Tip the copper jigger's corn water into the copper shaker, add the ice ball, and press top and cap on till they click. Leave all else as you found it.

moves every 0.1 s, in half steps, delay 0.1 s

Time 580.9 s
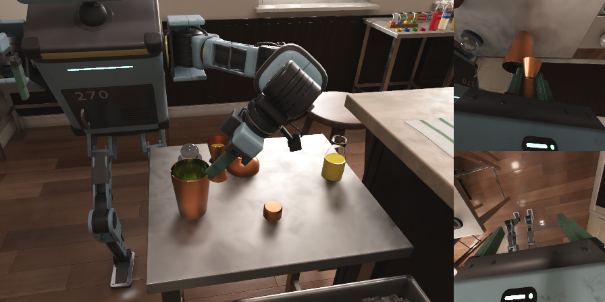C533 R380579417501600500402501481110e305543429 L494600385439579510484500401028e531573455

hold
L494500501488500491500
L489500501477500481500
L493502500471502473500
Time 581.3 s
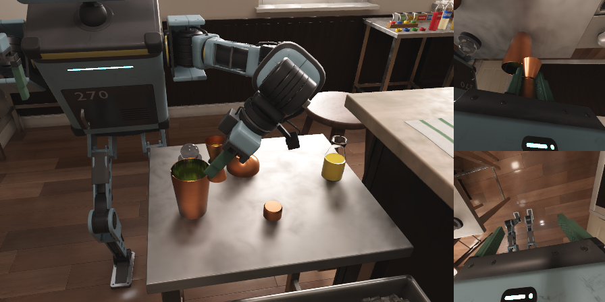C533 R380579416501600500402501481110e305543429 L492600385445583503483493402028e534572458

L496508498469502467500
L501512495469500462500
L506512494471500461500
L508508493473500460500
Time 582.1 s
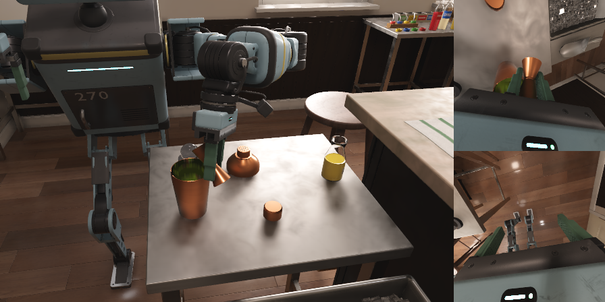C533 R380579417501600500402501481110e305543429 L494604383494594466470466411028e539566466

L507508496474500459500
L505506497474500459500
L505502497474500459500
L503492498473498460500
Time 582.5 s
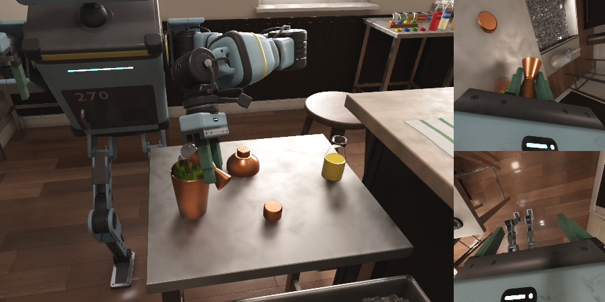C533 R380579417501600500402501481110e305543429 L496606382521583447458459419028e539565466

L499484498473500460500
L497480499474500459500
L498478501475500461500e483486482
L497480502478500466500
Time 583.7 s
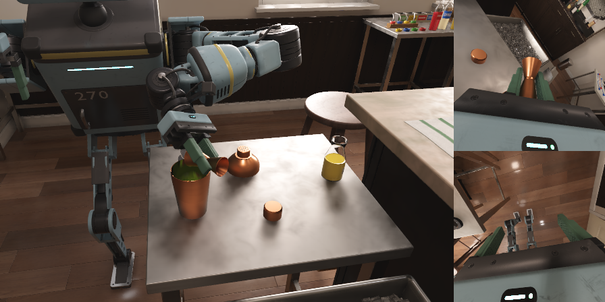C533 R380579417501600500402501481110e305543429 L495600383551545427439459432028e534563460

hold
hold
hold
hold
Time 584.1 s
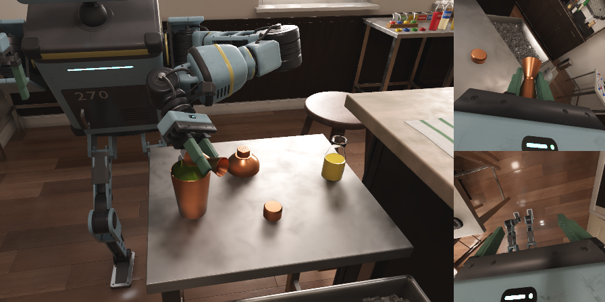C533 R380579417501600500402501481110e305543429 L495600383551545427439459432028e534563460

hold
hold
hold
hold
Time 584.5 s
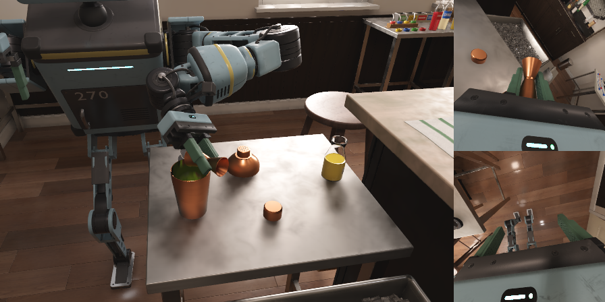C533 R380579417501600500402501481110e305543429 L495600383551545427439459432028e534563460

hold
hold
hold
hold
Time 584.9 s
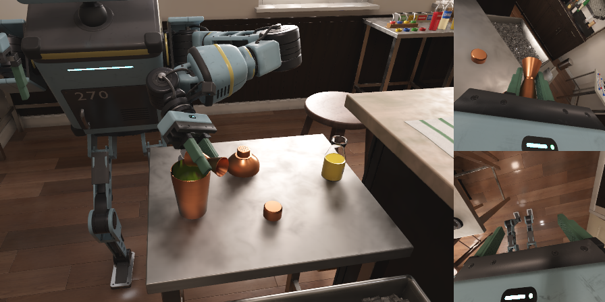C533 R380579417501600500402501481110e305543429 L495600383551545427439459432028e534563460

hold
hold
hold
hold
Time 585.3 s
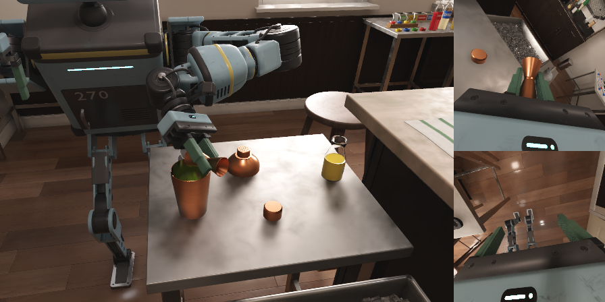C533 R380579417501600500402501481110e305543429 L495600383551545427439459432028e534563460

hold
hold
L502508499511500515500
L503514498523500533500
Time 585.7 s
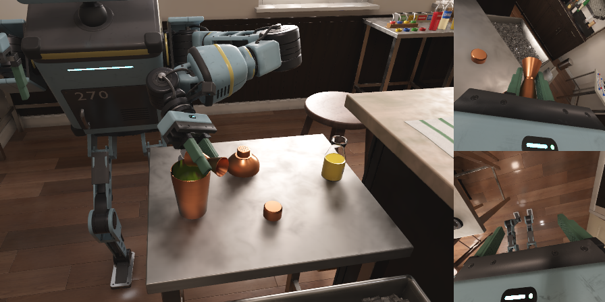C533 R380579417501600500402501481110e305543429 L495601383549550428441459431028e534563461

L505516497530500545500
L502514499533500550500e517500522
L500508500535500554500e514496520
L496500500534500555500
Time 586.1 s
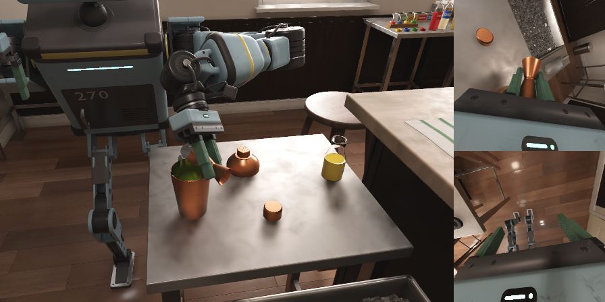C533 R380579417501600500402501481110e305543429 L496603382526579445456459420028e538563465

L488488495535500554500
L480476486535500554500
L474480478535500554500
L472496475535500554500
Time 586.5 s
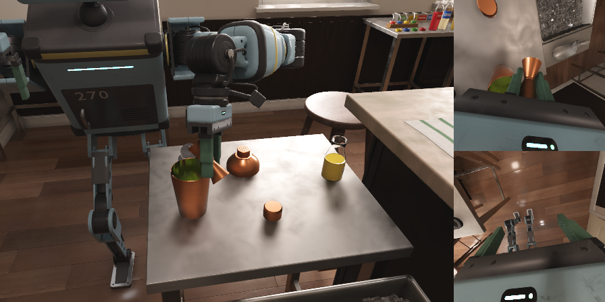C533 R380579417501600500402501481110e305543429 L493600380495594465470465411028e537564464

L471510473535500554500
L472522475534500552500
L474546475531500549500
L478568478528500544500
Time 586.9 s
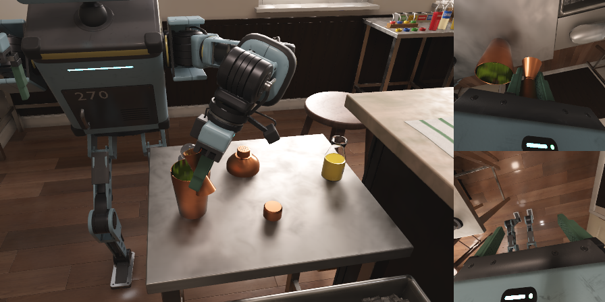C533 R380579417501600500402501481110e305543429 L486605374454588493481483403028e527572451

L482586480524500537500
L486590483519500529500
L490582490514500520500
L493566492510500513500
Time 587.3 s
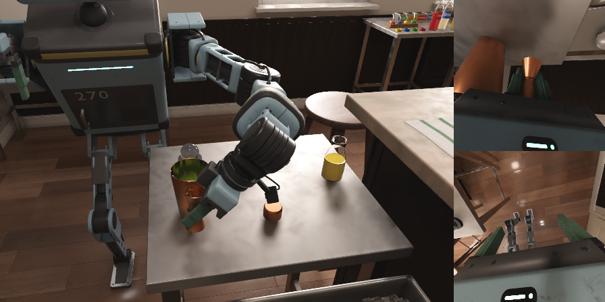C533 R380579416501600500402501481110e305543429 L482623371435575506484494402028e518585444

L498550497504498507500e482518489
L499536498502498503521e493508495
L502518499e496506498
hold
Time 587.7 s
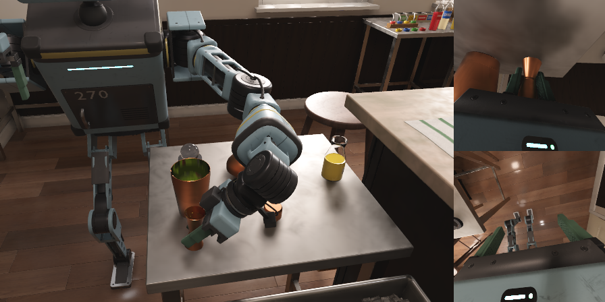C533 R380579417501600500402501481110e305543429 L482631370432573508484496401045e514588443

hold
hold
hold
hold
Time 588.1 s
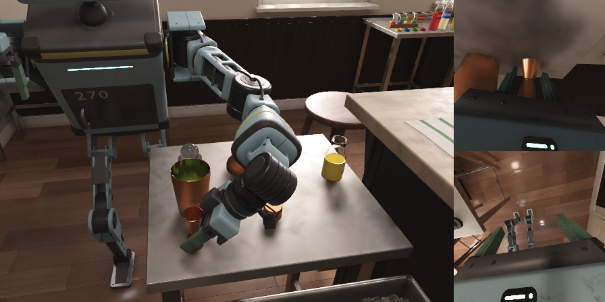C533 R380579417501600500402501481110e305543429 L482631370432573508485496401049e515588443

L518476499500500500505
L533450497500500500514
L532426503499500498500
L522412510500502496508
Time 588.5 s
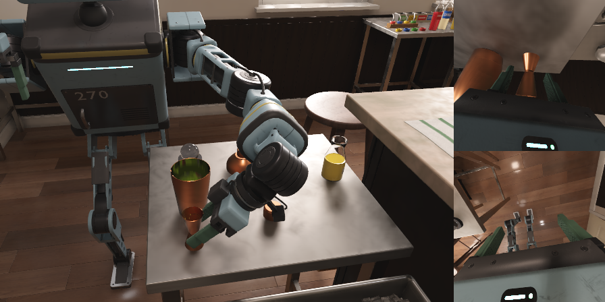C533 R380579417501600500402501481110e305543429 L486624370432573508485496401063e514585442

L512402516499500494500
L500406523500500493503
L494428538500500488500e545464534
L490452552498500485500e558472545
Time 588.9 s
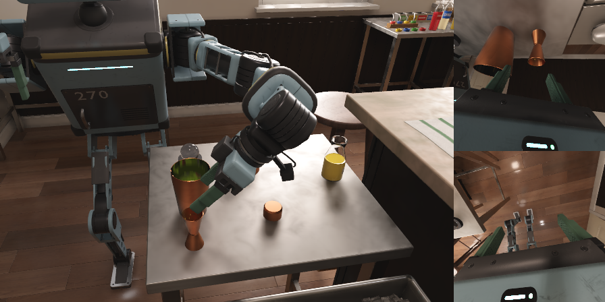C533 R380579417501600500402501481110e305543429 L488603375437577507484496401074e522574447

L488472564499500482500e560480553
L485486575497500479500
L484500585498500476500
L484502592498500473500
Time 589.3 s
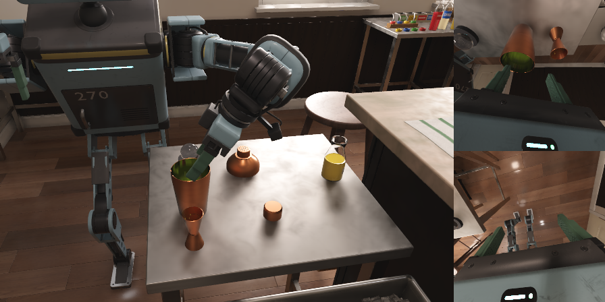C533 R380579417501600500402501481110e305543429 L486599389449586505484497401074e532571456

L481506596497500471500
L481508599497500471500e533484550
L482512598499500470500e526480545
L482524593500500472500
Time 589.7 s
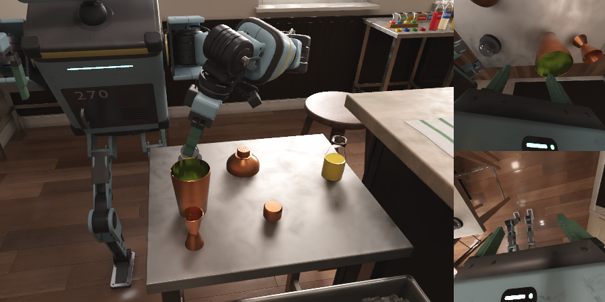C533 R380579417501600500402501481110e305543429 L482600410468595503484497401074e541569468

L483538591498500473500
L485544587497500474500
L487552581499500475500
L487548570500500479500
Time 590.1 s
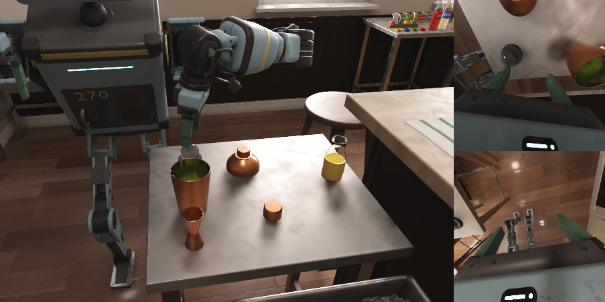C533 R380579417501600500402501481110e305543429 L479609430488599500484498401074e545568476

L488538555500500484500
L492526539500500488500
L495516524500500493500
L499508510e497494499
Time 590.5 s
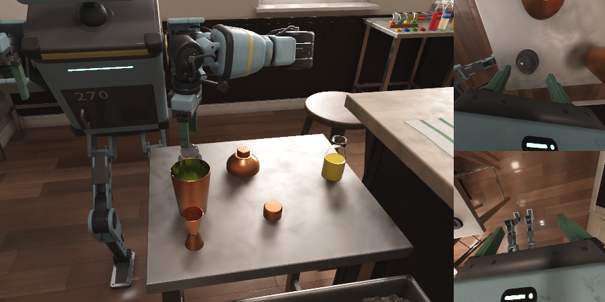C533 R380579417501600500402501481110e305543429 L477616440499600500484500401074e546569476

hold
hold
hold
hold
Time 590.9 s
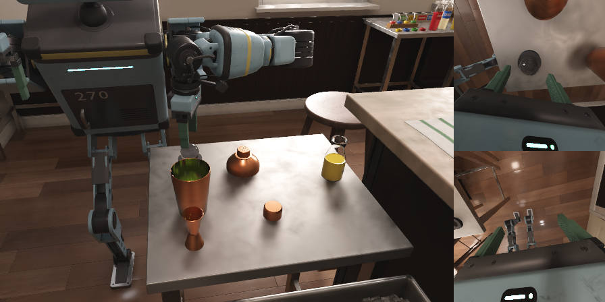C533 R380579417501600500402501481110e305543429 L477617441500600500484500401074e546568476

L502528499500500500495
L501556497500500500490
L501560497
L500548500
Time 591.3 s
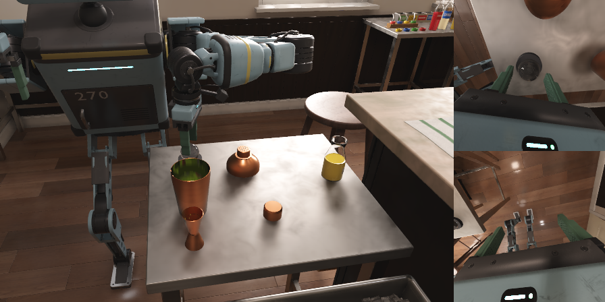C533 R380579417501600500402501481110e305543429 L477624441500600500484500401064e546571476

L501528502
L500510500
hold
L500500500500500500460
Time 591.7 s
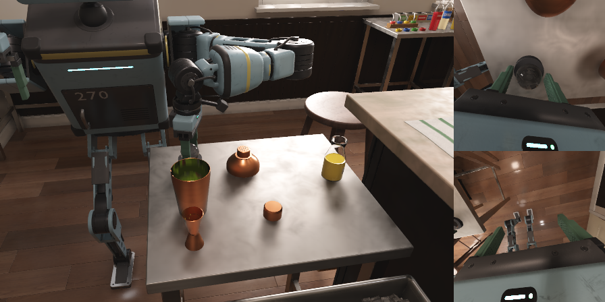C533 R380579417501600500402501481110e305543429 L477629441500600500484500401064e546574476

L500500500500500500460
L500500500500500500460
L500500500500500500460
L500494500500500500490
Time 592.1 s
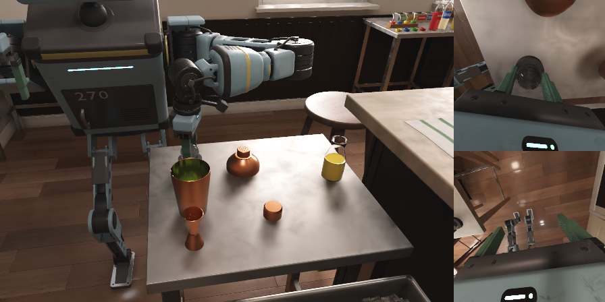C533 R380579417501600500402501481110e305543429 L477629441500600500484500401049e546574476

L500470496500500500490
L501444486500500500490
L504432463e491466489
L508430438e482464476
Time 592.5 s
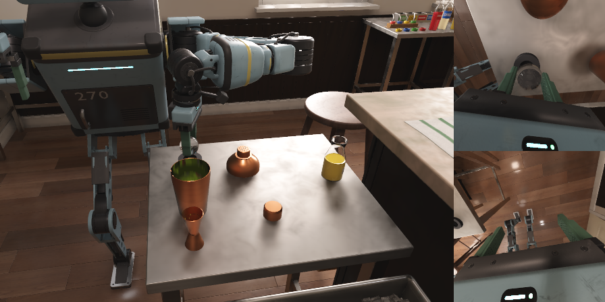C533 R380579417501600500402501481110e305543429 L478619437500600500484500401049e545570474

L511432422e479466471
L510436421
L510436421
L510438421
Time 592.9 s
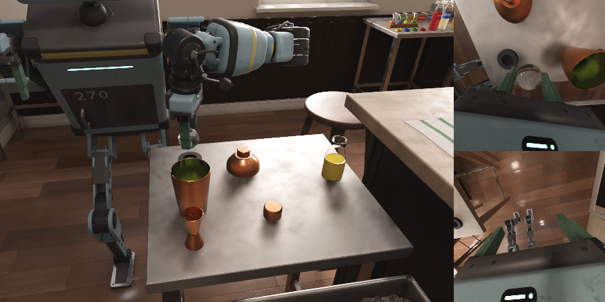C533 R380579417501600500402501481110e305543429 L480605420500600501484501401049e539563467

L511446415
L512460412
L512478420
L509496431e468494468
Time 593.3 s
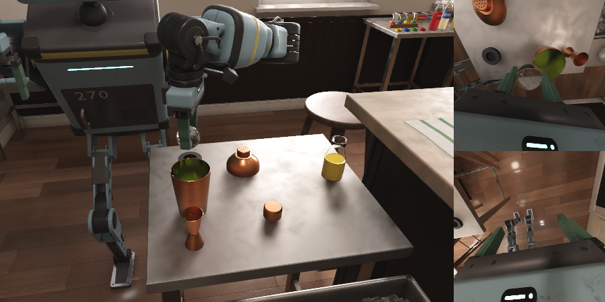C533 R380579417501600500402501481110e305543429 L482596404500600501484501401049e533560460

L508506449e475494477
L505508469
L502506487
hold
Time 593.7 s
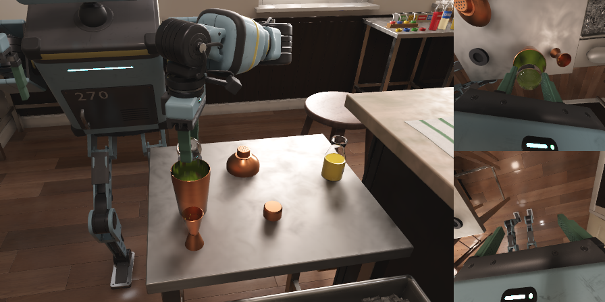C533 R380579416501600500402501481110e305543429 L483597394500600500484500401049e527559455

hold
L500500500
hold
hold
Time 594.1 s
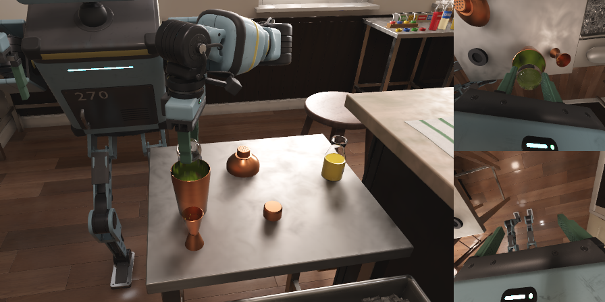C533 R380579417501600500402501481110e305543429 L483597394500600500484500401049e527560455

hold
L498520501
L498538501
L500544500
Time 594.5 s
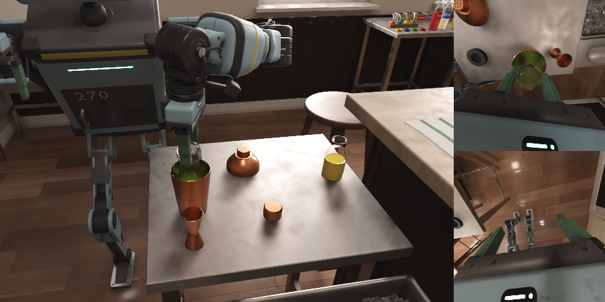C533 R380579417501600500402501481110e305543429 L482602394500600500484500401049e528562455

L500536500500500500510
L500520500500500500507
L500506500
hold
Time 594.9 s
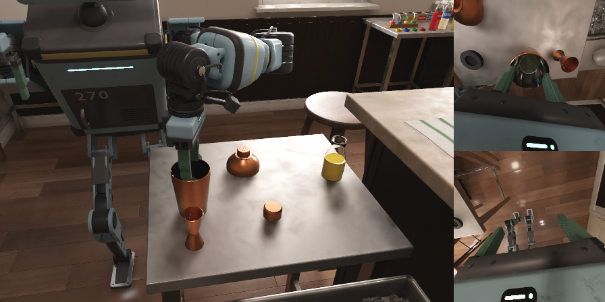C533 R380579417501600500402501481110e305543429 L482606394500600500484500401056e529564455

hold
hold
hold
hold
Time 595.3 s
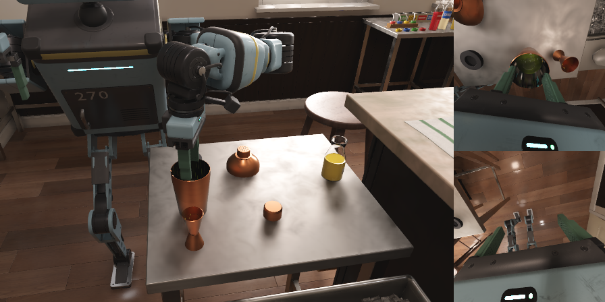C533 R380579417501600500402501481110e305543429 L482607394500600500484500401056e529564455

hold
hold
hold
hold
